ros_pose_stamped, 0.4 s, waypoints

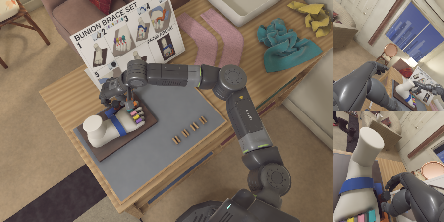R 672 -259 77, 0 -1 -100, 89 45 -1, 35, tips 15 22 124, 24 71 126, 6 72 126, -10 40 65, -21 39 59. L 526 226 238, 11 -97 -21, -99 -12 2, 96, tips 15 12 123, 21 -106 124, 4 -106 125, -13 -107 122, -28 -104 102. Base. Camera 277 48 1019, 20 -36 -91, -87 -49 0
right_pose: {position: {x: 0.6720, y: -0.2592, z: 0.0767}, orientation: {x: 0.525, y: 0.851, z: -0.005, w: 0.001}}
right_gripper: {position: 0.0351}
right_thumb: {thumb_x: 0.0147, thumb_y: 0.0216, thumb_z: 0.1245}
right_index: {index_x: 0.0238, index_y: 0.0715, index_z: 0.1255}
right_middle: {middle_x: 0.0065, middle_y: 0.0720, middle_z: 0.1257}
right_ring: {ring_x: -0.0098, ring_y: 0.0400, ring_z: 0.0654}
right_little: {little_x: -0.0211, little_y: 0.0387, little_z: 0.0592}
left_pose: {position: {x: 0.5262, y: 0.2265, z: 0.2380}, orientation: {x: 0.586, y: -0.513, z: 0.464, w: 0.423}}
left_gripper: {position: 0.0960}
left_thumb: {thumb_x: 0.0150, thumb_y: 0.0120, thumb_z: 0.1231}
left_index: {index_x: 0.0211, index_y: -0.1056, index_z: 0.1242}
left_middle: {middle_x: 0.0040, middle_y: -0.1062, middle_z: 0.1253}
left_ring: {ring_x: -0.0126, ring_y: -0.1069, ring_z: 0.1215}
left_little: {little_x: -0.0281, little_y: -0.1044, little_z: 0.1022}
base: {forward: 0.0000, left: 0.0000, turn_left: 0.000}

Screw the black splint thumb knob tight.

right_pose: {position: {x: 0.6731, y: -0.2603, z: 0.0763}, orientation: {x: 0.159, y: 0.987, z: -0.001, w: 0.001}}
right_gripper: {position: 0.0317}
right_thumb: {thumb_x: 0.0147, thumb_y: 0.0246, thumb_z: 0.1245}
right_index: {index_x: 0.0238, index_y: 0.0680, index_z: 0.1255}
right_middle: {middle_x: 0.0065, middle_y: 0.0680, middle_z: 0.1257}
right_ring: {ring_x: -0.0099, ring_y: 0.0402, ring_z: 0.0656}
right_little: {little_x: -0.0208, little_y: 0.0387, little_z: 0.0592}
left_pose: {position: {x: 0.5261, y: 0.2263, z: 0.2380}, orientation: {x: 0.586, y: -0.513, z: 0.464, w: 0.423}}
base: {forward: 0.0000, left: 0.0001, turn_left: 0.000}
